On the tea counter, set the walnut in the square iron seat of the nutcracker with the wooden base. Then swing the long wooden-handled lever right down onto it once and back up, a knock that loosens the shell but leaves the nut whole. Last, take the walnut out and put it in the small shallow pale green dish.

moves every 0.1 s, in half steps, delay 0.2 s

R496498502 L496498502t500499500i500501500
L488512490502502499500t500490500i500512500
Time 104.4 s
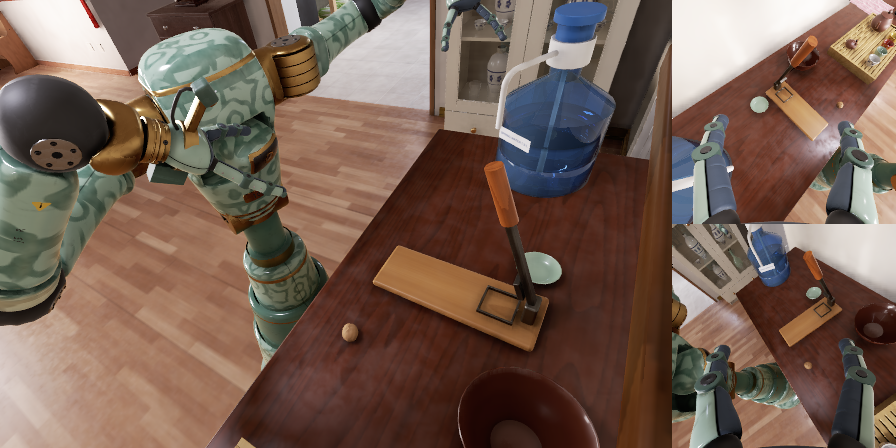C543 R472552331561561550544526414083t500451596i500549597e399568312 L548561413510567426402494482083t500550596i500451597e506562486

L473534471504504500500t500488500
L460552455509504500500t500489500i500511500
L455564444513506500500t500492499i500503499
L451570437516510501500t500495500i500504500
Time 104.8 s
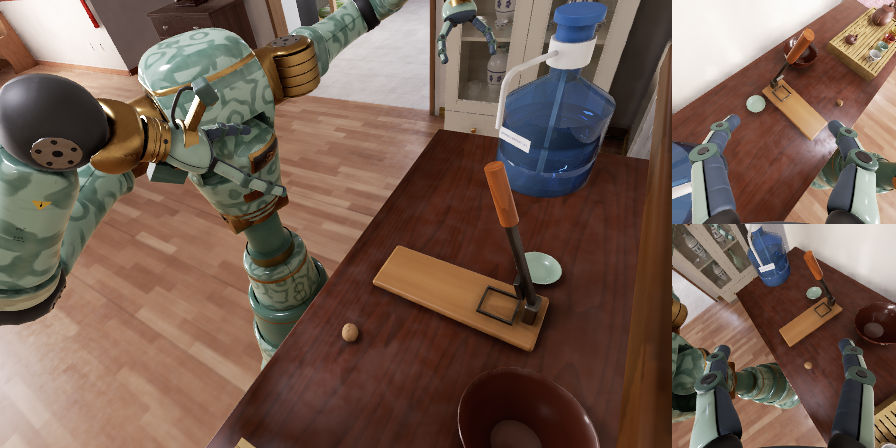C543 R472551331561561550544526414083t500451596i500549597e400568312 L545567409508568428402494483067t500540597i500461597e505562486

L451572435516510501500t500499501i500505501
L451572437515510499500t500492501i500523498
L450572438515510499500t500500499i500502500
L446570440513510500500t500499499i500503499
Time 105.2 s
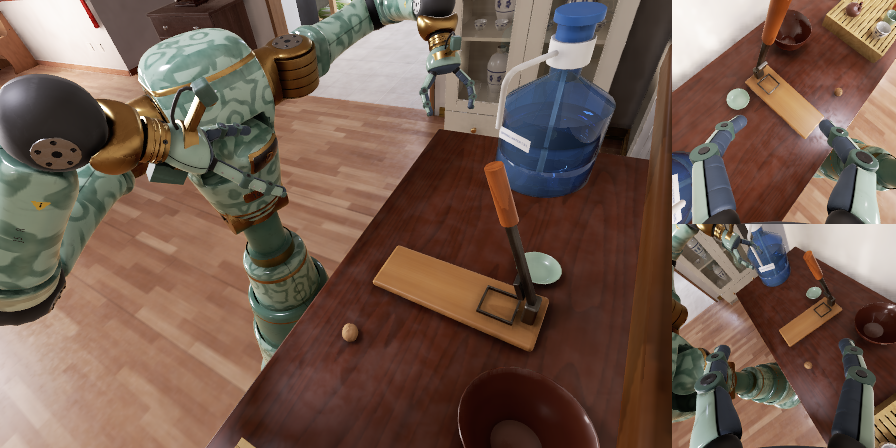C543 R472552331561561550544526414083t500450596i500549597e400568312 L533585393503578437401496490053t500533597i500470597e513560480

L444570440511510499500t500503499i500491500
L445572442508508498500
L445572442508508498500
L443572443508508498500
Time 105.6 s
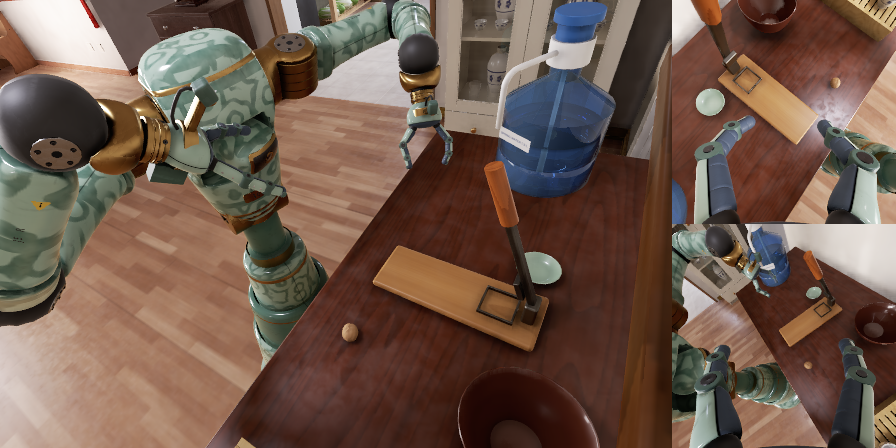C543 R472552331561561550544526414083t500450596i500549597e400568312 L523599381499583444400496496051t500533596i500471597e522563471

L442572446505506497500
L441572448504506498500i500499500e525548414
L441574451504506498500e515552412
L440574449e506558412
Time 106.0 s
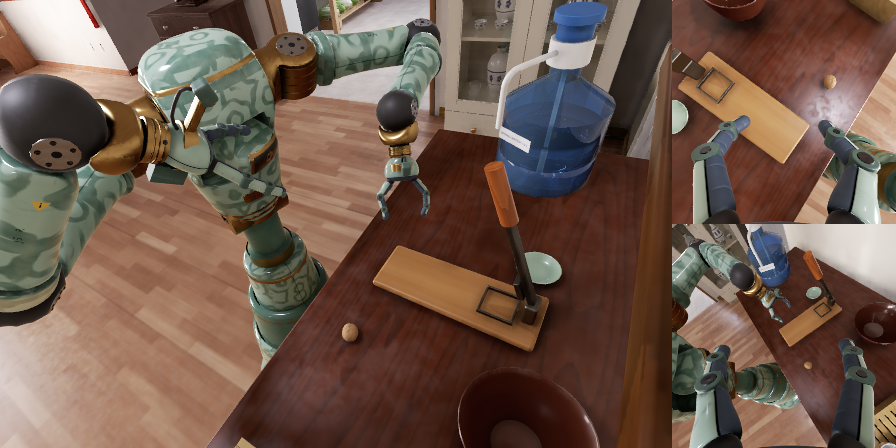C543 R472552331561561550544526414083t500450596i500549597e399568312 L510616369497585448400497502054t500533596i500468597e531572453

R498500501 L439574452501502497500
L440574454
L440574454499500498500
L445570460499498498500
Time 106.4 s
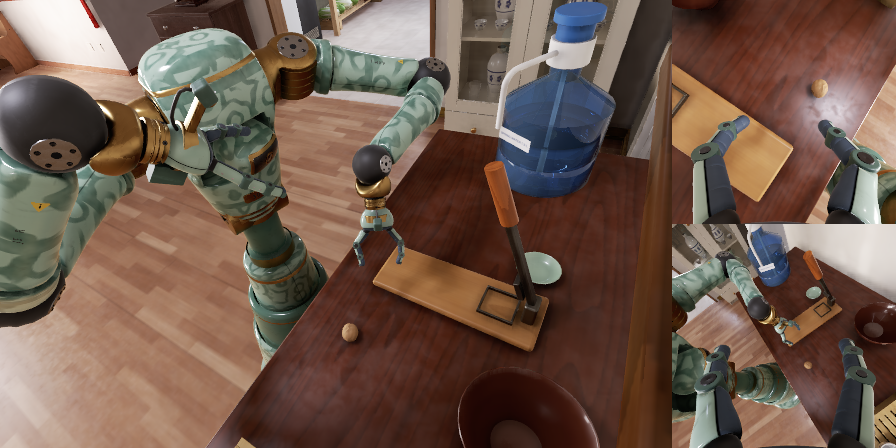C543 R472552331561561550544526414083t500450596i500549597e399568312 L496635356497586450400499505055t500533596i500467597e531588430

L453560467
L468540480499498498500
L488516493
L497502499
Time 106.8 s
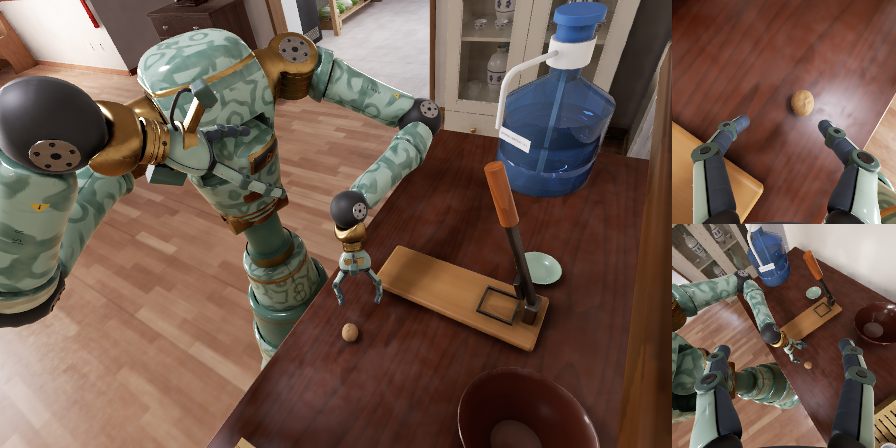C543 R472552331561561550544526414083t500450596i500549597e399568312 L486648349498586450400500503055t500533596i500467597e525600420

hold
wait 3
L500496504
hold
hold
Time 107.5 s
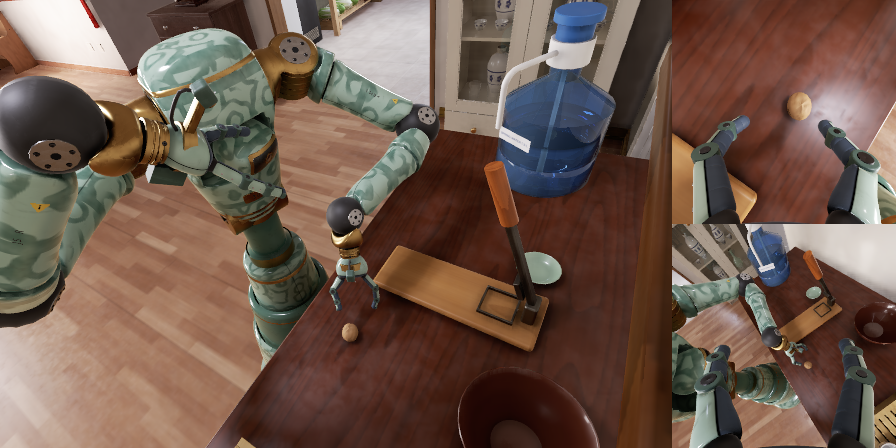C543 R472552331561561550544526414083t500450596i500549597e399568312 L486648349499586449400500503055t500533596i500467597e525600419

L498502501
L491518495498498501500
L481534489
L477542485498498501500
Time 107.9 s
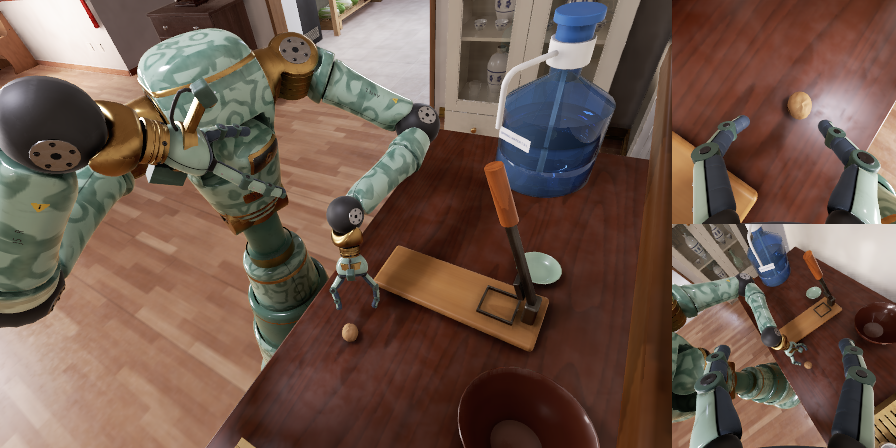C543 R472552331561561550544526414083t500450596i500549597e399568312 L485649349499586449400500503055t500533596i500467597e524601419

L480542483498496501500
L487534486
L491526491
L496514495
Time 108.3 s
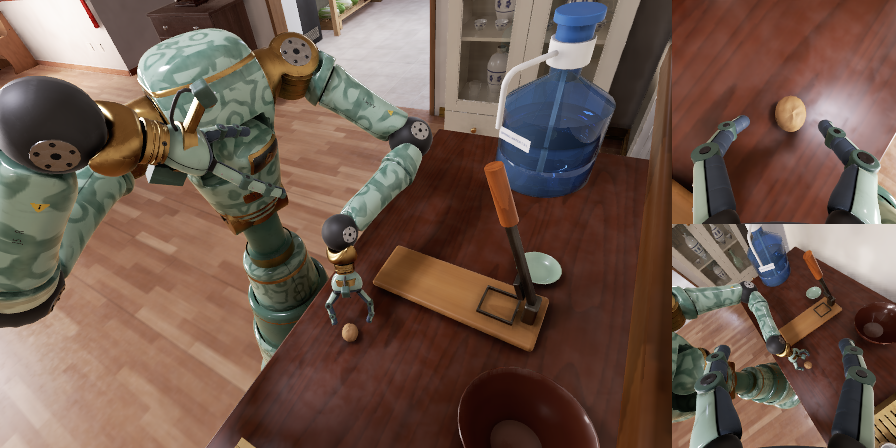C543 R472552331561561550544526414083t500450596i500549597e399568312 L481658345499586448400499500055t500533596i500467597e519607415

hold
hold
Lt500494500i500506500
Lt500488500i500512500
hold
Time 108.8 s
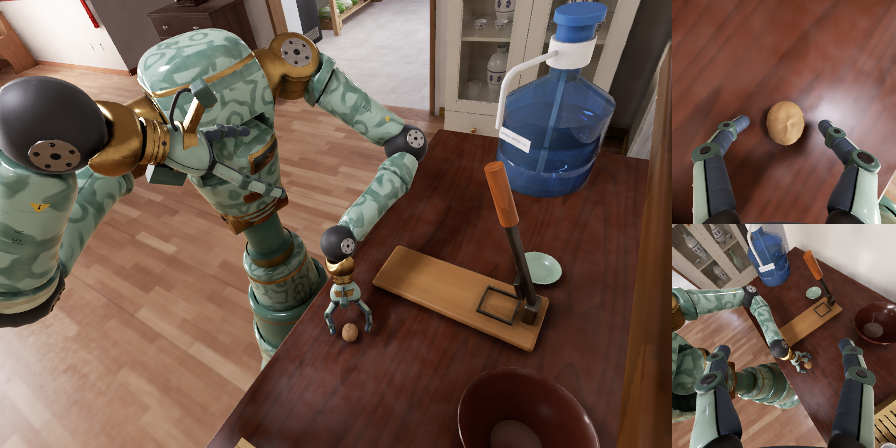C543 R472552331561561550544526414083t500450596i500549597e399568312 L481661344499586448400499500055t500533596i500467597e518608415

Li500512500
Lt500496500i500505500
Lt500495500i500506500
Lt500495500
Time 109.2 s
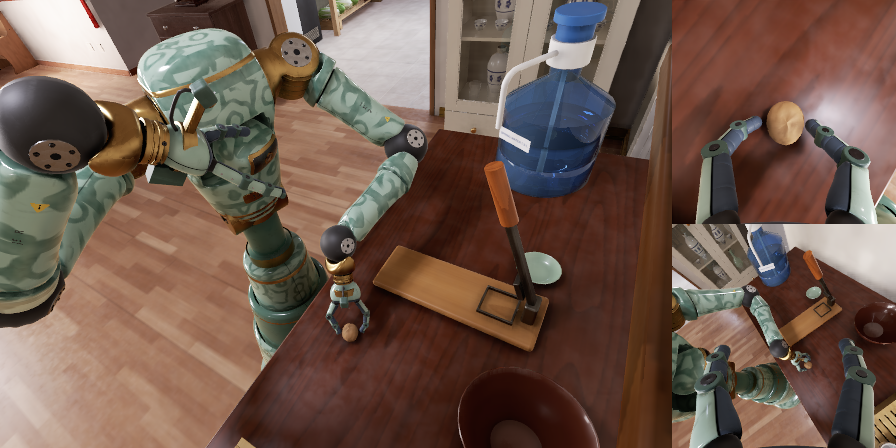C543 R472552331561561550544526414083t500450596i500549597e399568312 L481661344499586448400499500033t500522596i500478597e518608415

Lt500498500i500504499
Lt500495498i500511496
Lt500490497i500517494
Lt500489496i500517494
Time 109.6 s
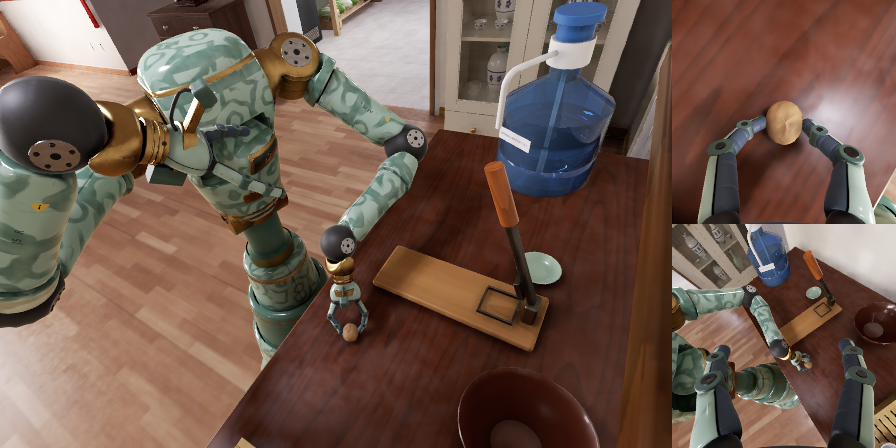C543 R472552331561561550544526414083t500450596i500549597e399568312 L481661344499586448400499500026t500519597i500482597e518608415

Lt500488496
hold
hold
L508482503500496500500i500516494
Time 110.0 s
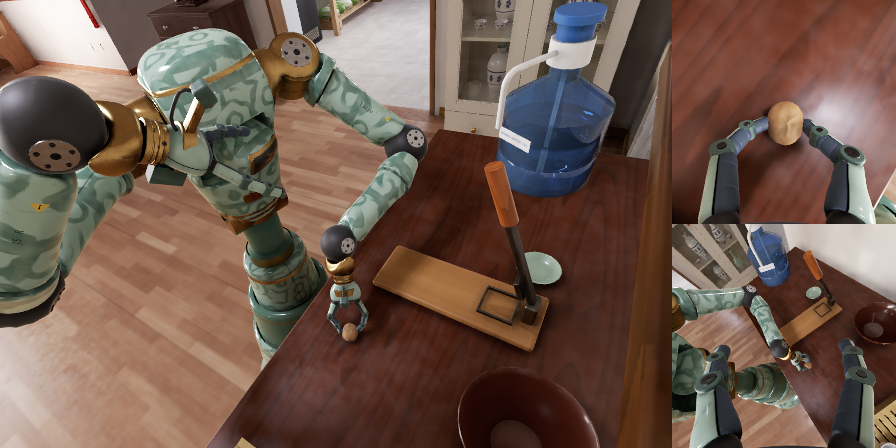C543 R472552331561561550544526414083t500450596i500549597e399568312 L481661344499586448400499500023t500518596i500484596e518608415

L522466505499494498500
L546462509497490499500
L568466511497484499500
L585474514495480498500e530464534
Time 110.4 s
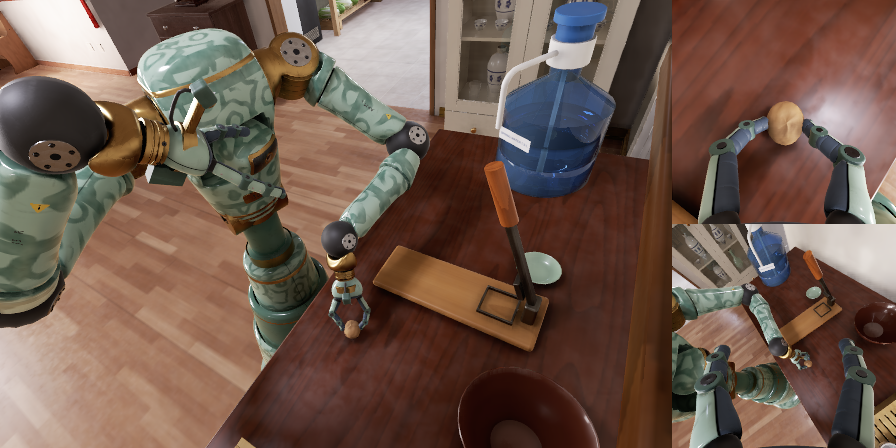C543 R472552331561561550544526414083t500450596i500549597e399568312 L483657344501586448400500498023t500518596i500484596e520606416

L595482516495480498500
L597486517494480496500
L598490519492480497500
L596492520492480497500
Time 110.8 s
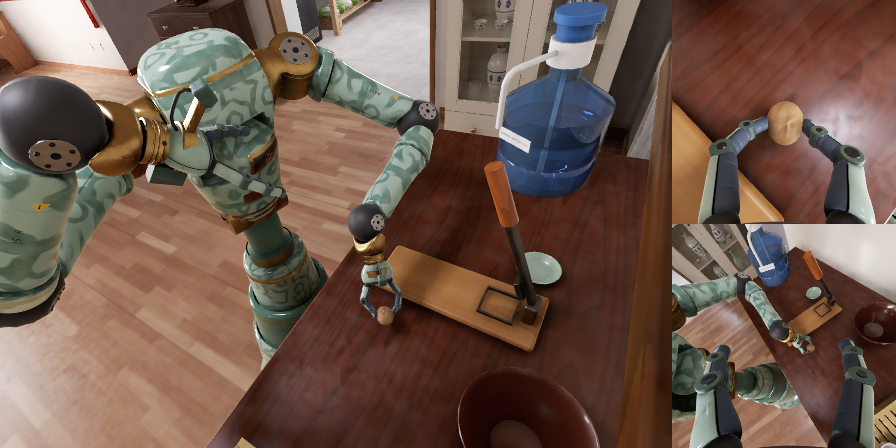C543 R472552331561561550544526414083t500450596i500549597e399568312 L501651346509584446401500485023t500518596i500484596e526599423

L596494520491480495500
L597496517490480494500
L595500516489480496500
L581502512491482495500
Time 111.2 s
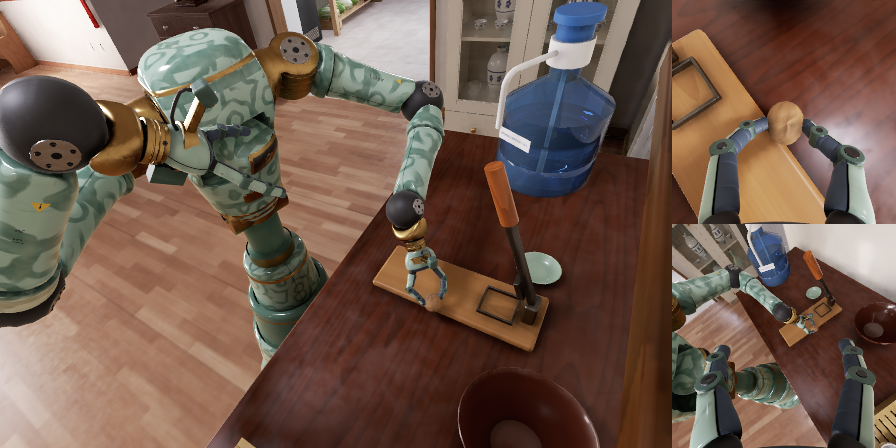C543 R472552331561561550544526414083t500450596i500549597e399568312 L523650350520580443405501469023t500518596i500484596e529594433

L566504508493486495500
L538502504495492498500
hold
hold
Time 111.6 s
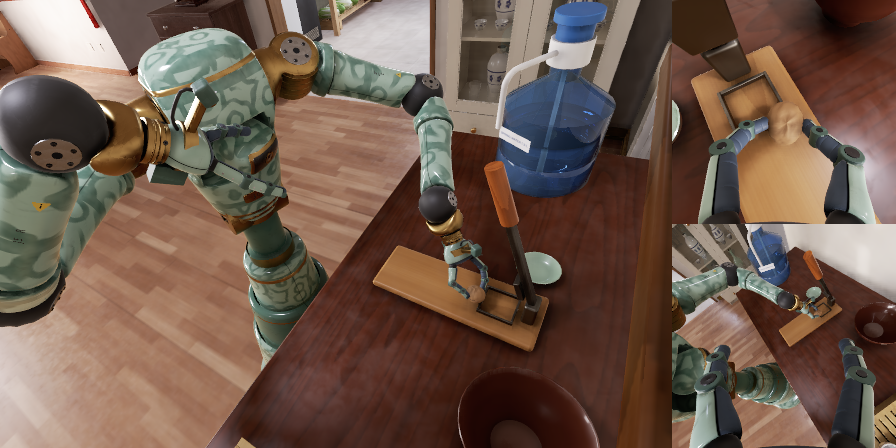C543 R472552331561561550544526414083t500450596i500549597e399568312 L543650353531575441410502456023t500518596i500484596e529593436

hold
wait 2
L496500500
hold
L496498502
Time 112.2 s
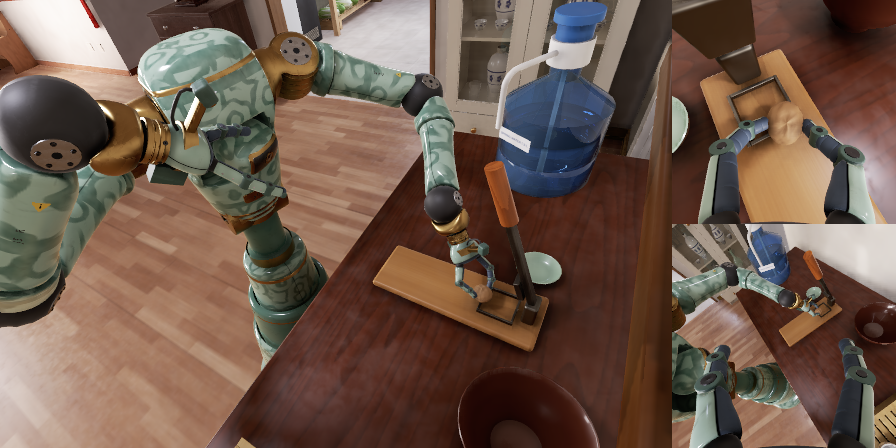C543 R472552331561561550544526414083t500450596i500549597e399568312 L543651352530575441410502456023t500518596i500484596e529593436

hold
hold
Rt500504500i500495500 L513502500499498498500
Rt500505500 L529508499496496497500
L530512499496494497500
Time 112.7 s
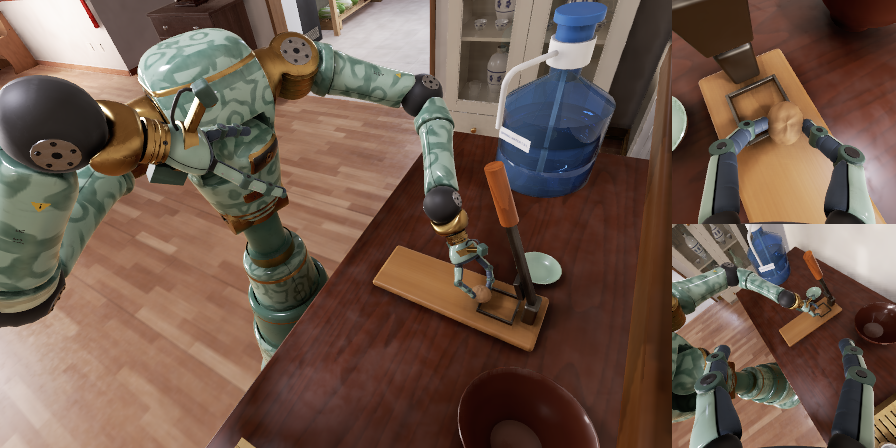C543 R472552331561561550544526414083t500451597i500548597e399568312 L544651352531574441411502455023t500518596i500484596e529593436

Rt500504500i500496500 L528514498496494497500
Rt500504500i500496500 L518516496
Ri500496500 L509514496
Rt500503500i500496500 L503508496
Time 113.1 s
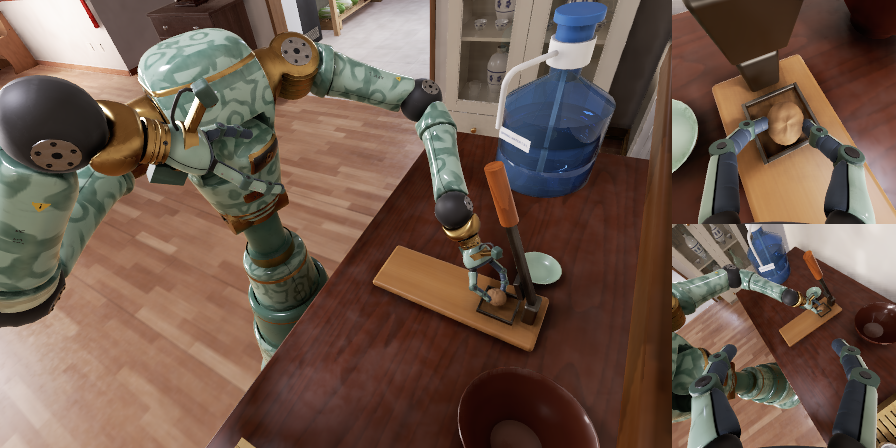C543 R472552331561561550544526414073t500457597i500542597e399568312 L551654352535572440412502452023t500518596i500484596e528595434

Rt500503500i500496500
Ri500496500
Ri500496500
Rt500497500i500496500
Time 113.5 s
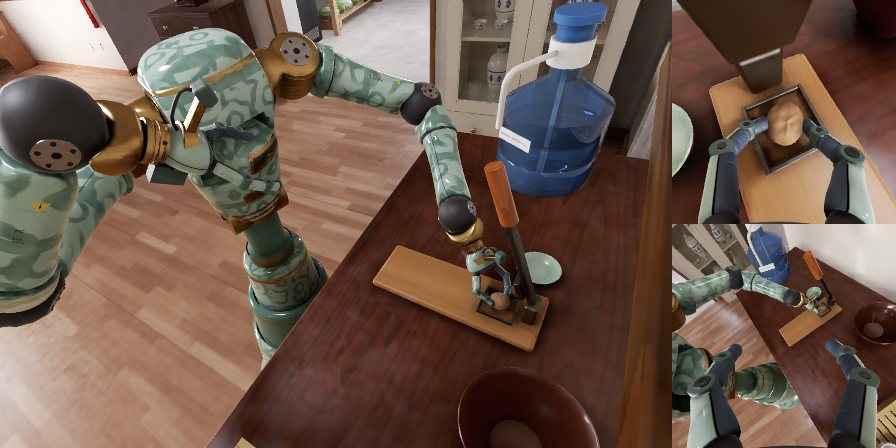C543 R472552331561561550544526414066t500461597i500538597e399568312 L551656351535572440412502452023t500518596i500484596e528596433

Ri500496500
R496498502i500496500
R495496504i500496500
Ri500496500
Ri500496500
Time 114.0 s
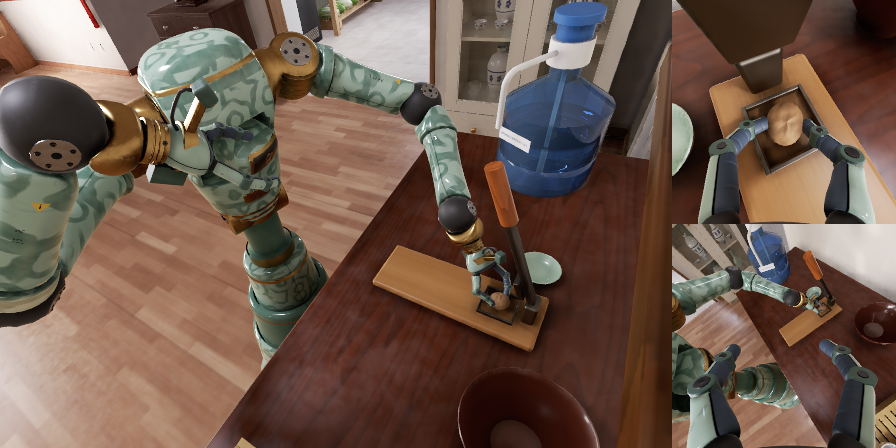C543 R472552331561561550544526414063t500459597i500533597e399568312 L551656351535572440412502452023t500518596i500484596e528596433

R498500501i500495500
Ri500495500
Ri500495500
Ri500495500
R510504506499504498500i500495500 Lt500493498i500509497
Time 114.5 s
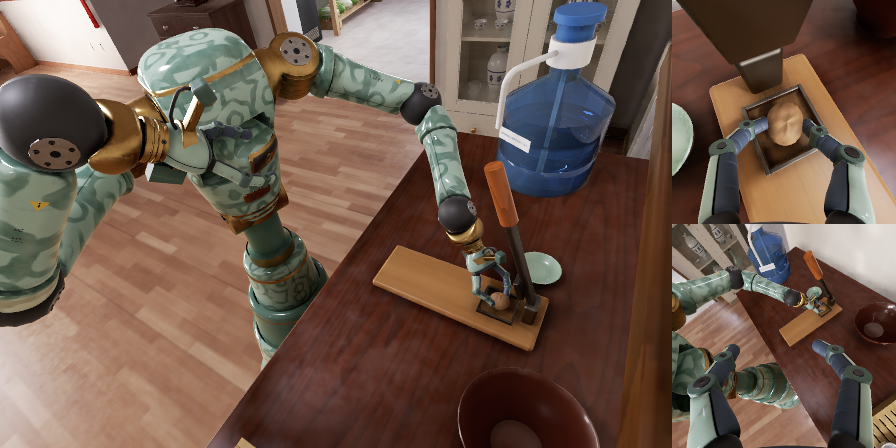C543 R472551331561561550544526414056t500458597i500526597e399568312 L551656351535572440412502452023t500518596i500484596e528596433

R535514512496514497500i500495500 L499500503t500499500i500501500
R562524519494524496500i500495500 Lt500502500i500498500
R580528523492528493500i500494500 Lt500504500i500496500
R590528525492532493500i500494500 L498496501t500509500i500490500
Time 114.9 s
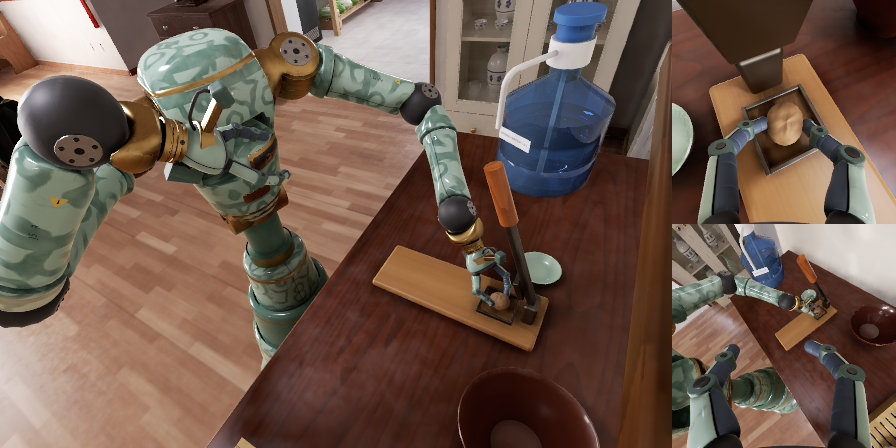C543 R478554332565561544538524411052t500458597i500521597e401568312 L551656351535572440412502452025t500519596i500483597e528596433

R595526525492534493500i500494500 L498490501t500512500i500488500
R595524527492534493500i500494500 L494484505t500508500
R595520527490534494500i500494500 L486476513504504503500
R595520527488534495500i500494500 L482474522507510505500
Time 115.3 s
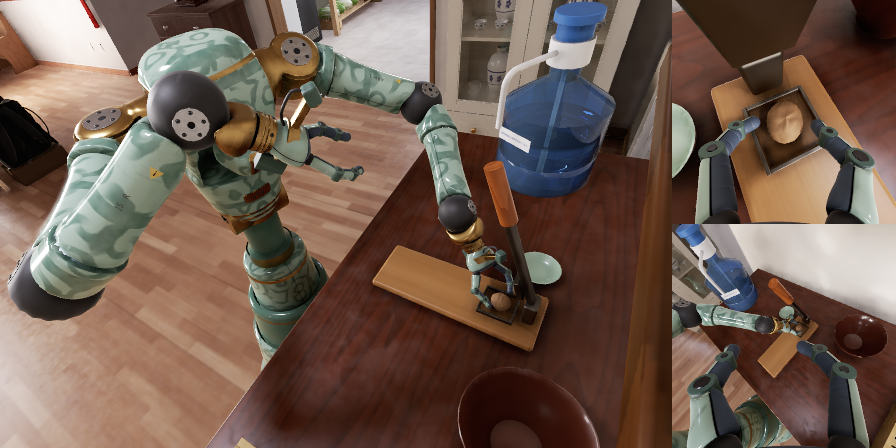C543 R498560337577560523516517403045t500458597i500514597e412568313 L551655351534572440412502452044t500529596i500474597e528595433

R594520528489534496500t500510500i500494498 L480478528510518506500
R592522529490534498500t500522499i500483491 L483486528512524505500
R587524529489536501500t500510500i500498500 L487492524511526504500e512466505
R583528529490536503500t500505500i500502502 L491496518508522503500
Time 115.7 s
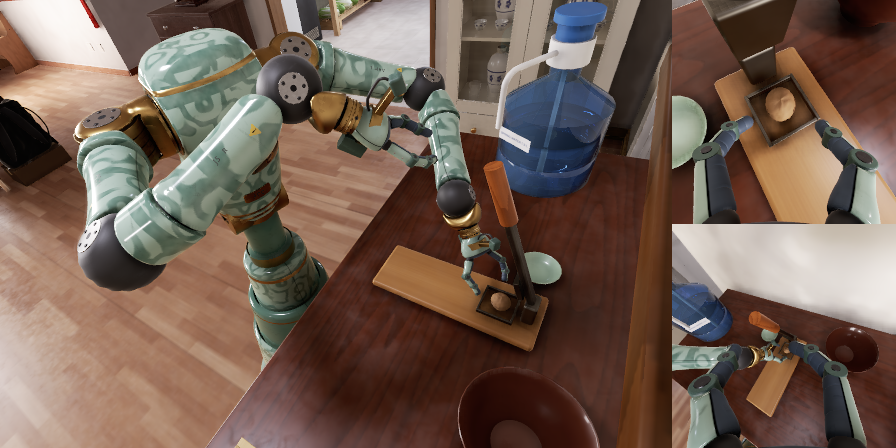C543 R523566343581558495488509401026t500467597i500505595e435565321 L548650357524578442407501464049t500530596i500470597e531588438

R577534529491534504500t500505500 L493496508
R569542528492534506500t500505500e571494577
R560552527495532507500t500505499e561500579
R545556520496526506500t500506500e552512575
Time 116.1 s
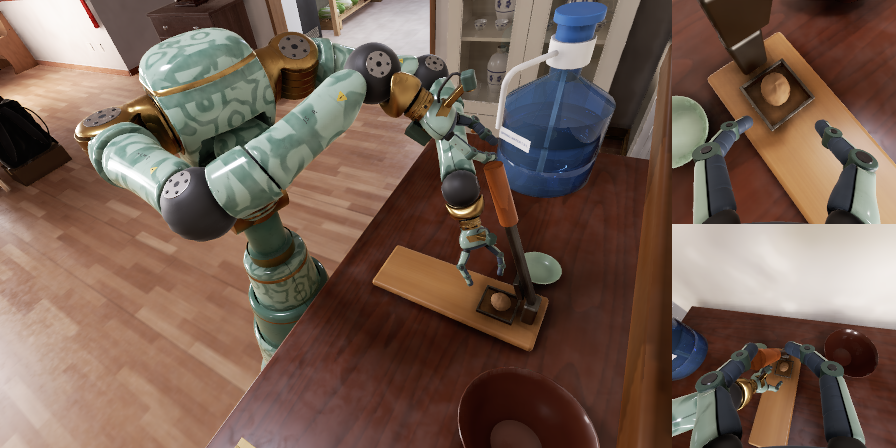C543 R541574349574560470462501408019t500476597i500506597e453563336 L547650359517580443404501473049t500530596i500470597e532585439

R528552511497516504500e532518551
R512538505501508502500t500505500
R501516502t500506500
R496502500500500500500t500506500 L496498502
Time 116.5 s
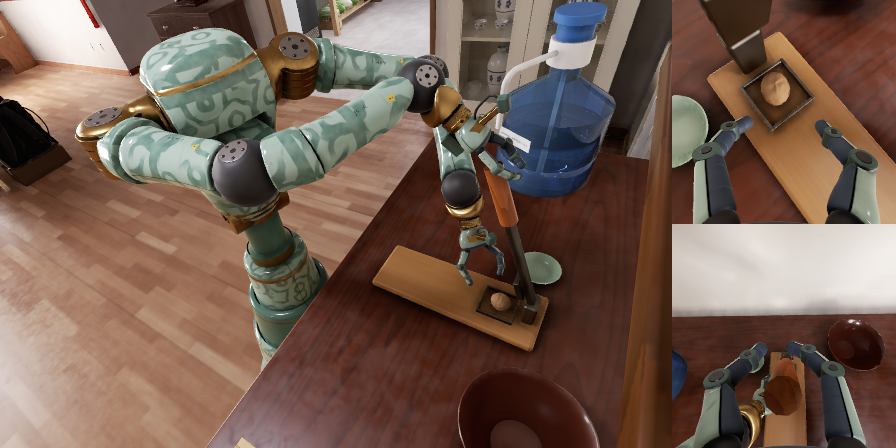C543 R549584352567562459450498414014t500482597i500507597e460565347 L547650359517580443404501473049t500530596i500470597e532585439

Rt500506500
Rt500506500
Rt500506498i500492497
Rt500514493i500480488
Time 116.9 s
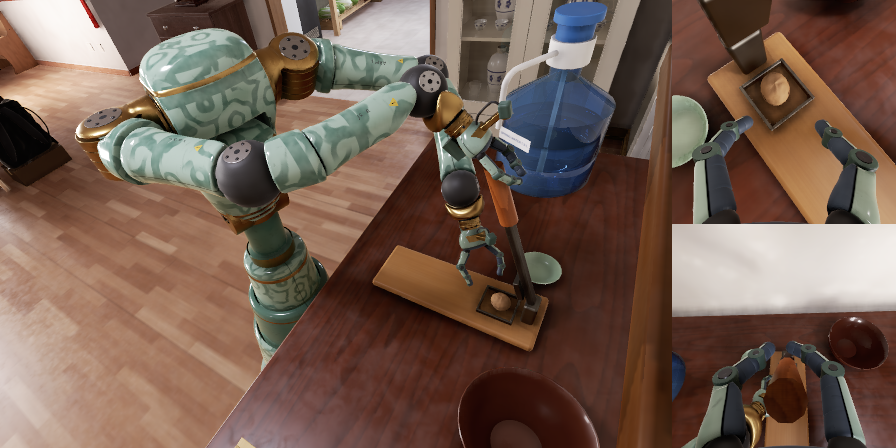C543 R549586352567562459449498414007t500488597i500507597e461567348 L546650359517580443404501473049t500530596i500470597e532585439

Rt500501500i500501500
R495498498i500506502
hold
hold
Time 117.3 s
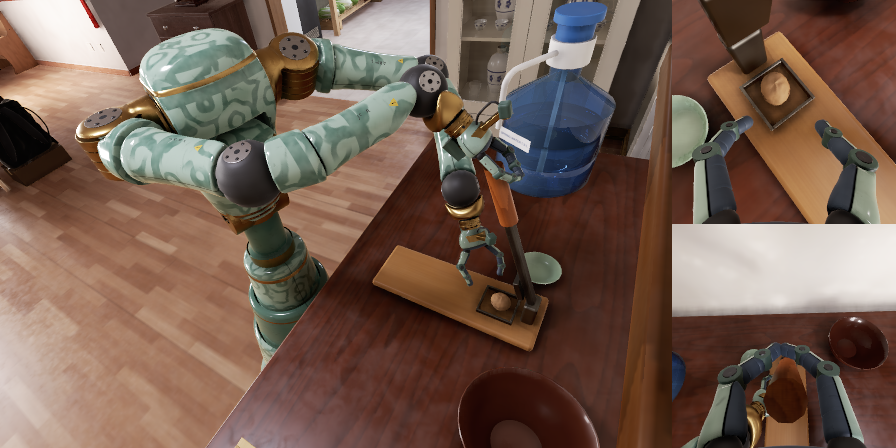C543 R549586352567562459449498414000t500493595i500502595e461567348 L547650359517580443404501473049t500530596i500470597e532585439

hold
L494502510503516501500
L492508520505532502500
L492510524503536501500
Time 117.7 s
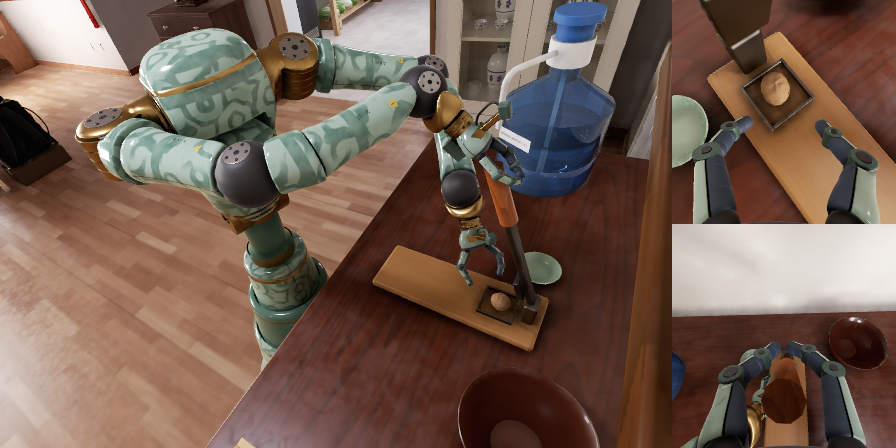C543 R549586352567562459449498414004t500492596i500507597e460567347 L546650360514581443403501478049t500530596i500470597e532584439

L489514523498536501500
L485520525492534502500
L483524524487530502500
L485528520491520500500
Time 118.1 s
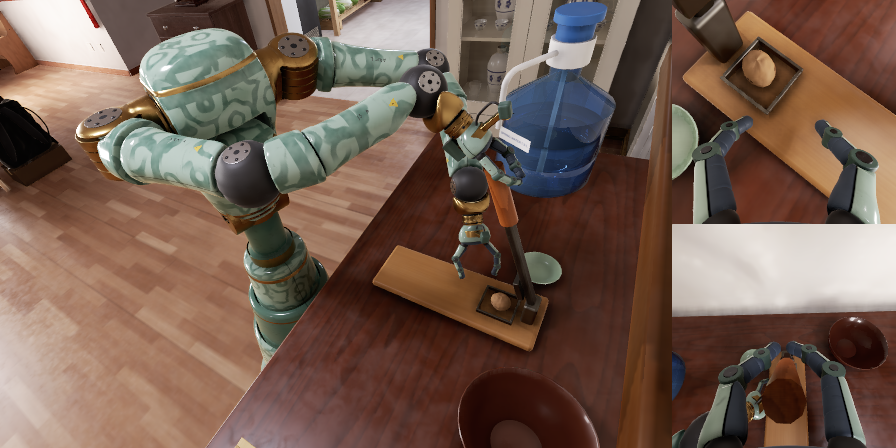C543 R549586352567562459449498414004t500492596i500507597e460567347 L544654365497580440400500504049t500530596i500470597e532583441

R493498504 L491528513496510500500
R478504513503500505500 L494516505
R460512524506500513500
R445524533509502518500 Li500500501
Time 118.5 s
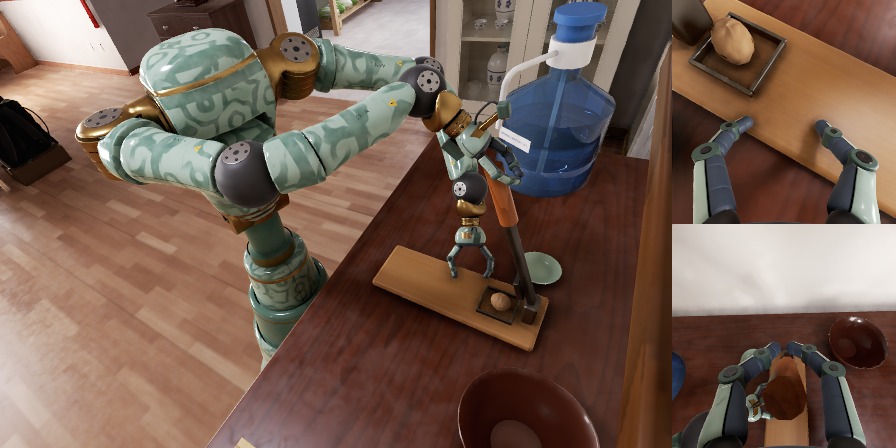C543 R548586352567563459449498414004t500492596i500507597e460567347 L543659368491577437401500513049t500530596i500470596e531587443

R432536544511502523500t500502500e490514485
R424548550513502527500e489520486 Lt500500501
R423558551514504529500t500502499e492530493
R426566549514504529500t500502499e495538498
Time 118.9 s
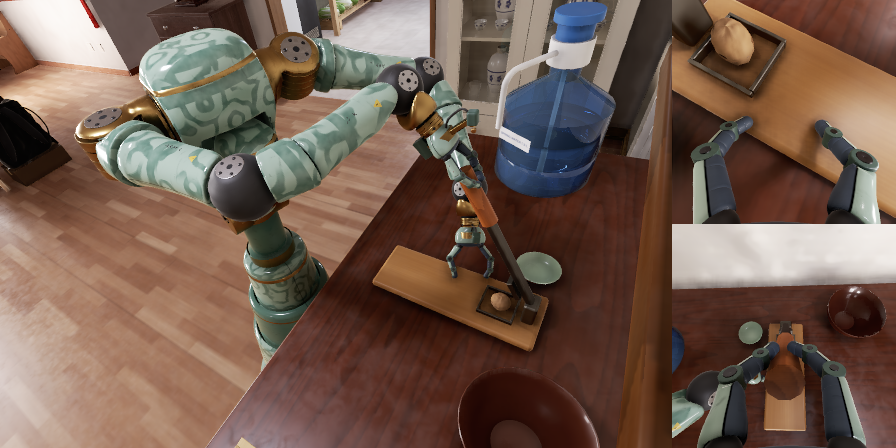C543 R534593362554576465449497414005t500491597i500507597e458570343 L543659368492577436401500513049t500530596i500470596e530587443

R431574545514504529500i500499500e495544503 L496506500i500500501
R438582541515504531500t500502499e495546507
R443588539517504530500
R450596533516504528500
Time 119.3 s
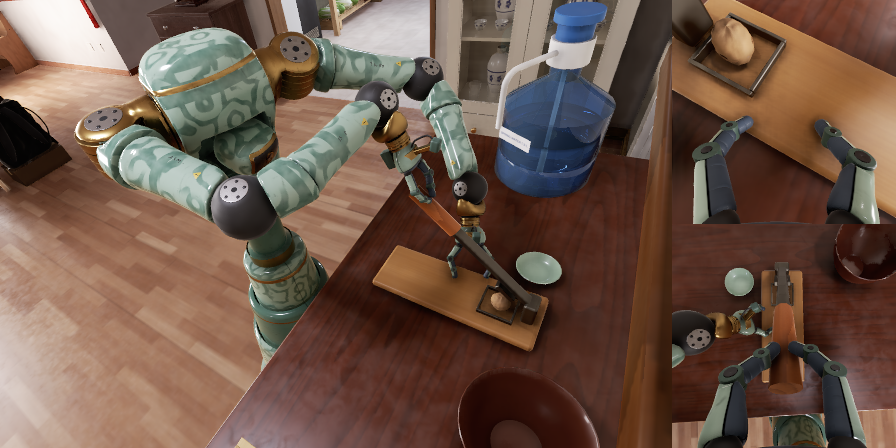C543 R519609371535589472447494415006t500492597i500509597e456579343 L543659368491577436401500513049t500531597i500471597e530587443

R458600527516504528500t500503499i500495499
R468596520515504526500t500503499i500494498
R474588515514504524500t500506497i500488495e494540519 Lt500499500
R481572511511504519500t500508497i500486494e494528516 Li500499501
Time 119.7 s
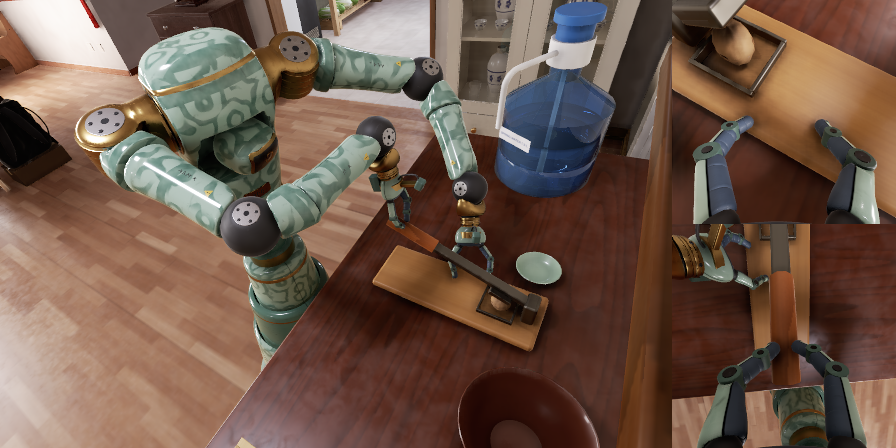C543 R511629377516597482446493416009t500491596i500511598e454590346 L543659368491577436401500513049t500531597i500471597e530587443

R487554506509504514500 L494506501
R491532504
hold
hold
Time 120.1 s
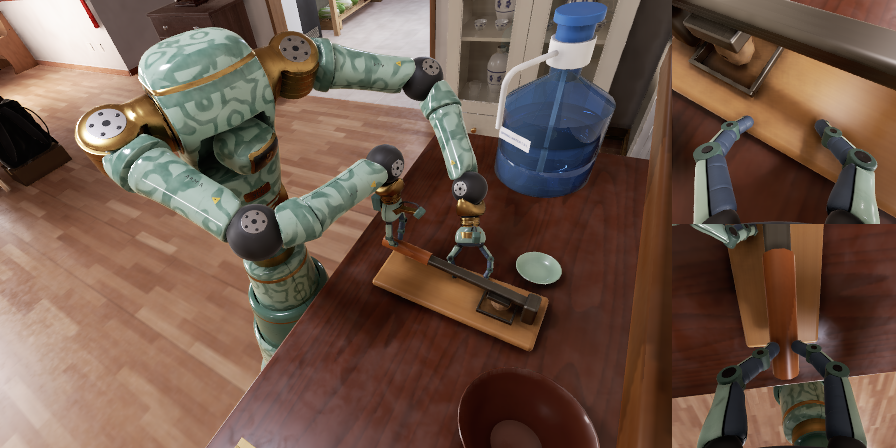C543 R509639379506599488444493417009t500491596i500511598e454594349 L543659368492577436401500513049t500530597i500470597e530587443

R497484499497498495500
R503454496491496486500 Li500499501
R511430490489496481500
R518418487487496478500 Lt500499500
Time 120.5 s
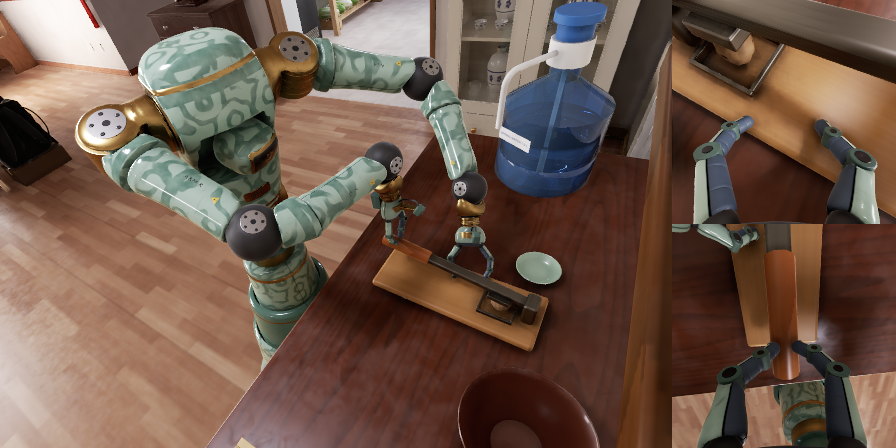C543 R509636378509599486445493417009t500491596i500511597e454594348 L543659368492577436401500513049t500530597i500470597e530587443

R526416481486496476500e510452484
R532418475486496476500e511448486
R540420472485496474500 Li500499501
R545424469485496474500
